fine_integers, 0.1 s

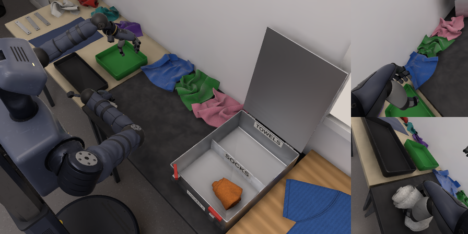R 398 268 817, 0 0 -100, 82 57 0, 17, tips 15 30 125, 21 63 126, 4 61 126, -13 57 122, -28 57 109. L 629 317 999, 1 0 -100, -93 36 -1, 50, tips 15 -14 124, 21 -79 125, 4 -80 125, -12 -80 122, -28 -81 110. Base. Camera -26 -738 2062, 41 46 -79, 73 -68 -1
39780,26815,81662,14493,27850,1,1712,1539,2977,12508,2118,6260,12590,418,6117,12579,-1319,5674,12178,-2758,5724,10928,62893,31684,99871,-17752,25891,-85,5015,1535,-1433,12437,2121,-7945,12548,403,-7950,12525,-1228,-7976,12156,-2797,-8125,10962,0,0,0

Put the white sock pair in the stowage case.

39817,26717,81949,14499,27856,-23,243,1556,3343,12412,2119,6173,12537,420,5992,12551,-1300,5539,12126,-2705,5768,10921,62909,31696,99857,-17754,25892,-85,5049,1543,-1410,12436,2119,-7962,12550,407,-7977,12520,-1225,-7992,12158,-2792,-8142,10959,2,12,-1
